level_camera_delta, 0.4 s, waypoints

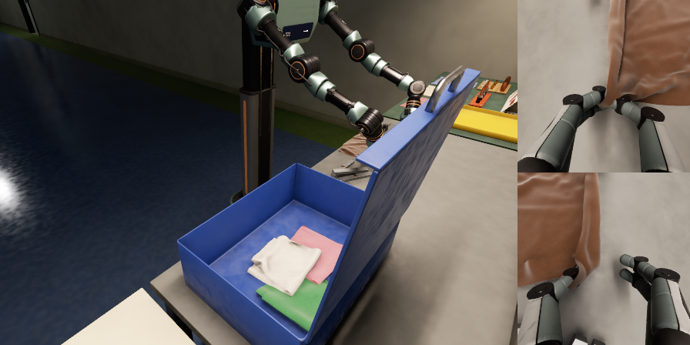R 512 610 1064, 51 81 27, 72 -24 -65, 46, tips 0 -32 145, 12 31 147, -12 31 146. L 664 609 1231, -21 82 -54, -72 24 65, 0, tips 0 4 135, 12 14 137, -12 0 141. Base. Camera 1458, 0 54 84, 100 0 0

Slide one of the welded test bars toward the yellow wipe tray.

R502499499500500500499t500500500i500501500m500500500 L501500499500500500500t500520509i500495505m500508501 B500500500
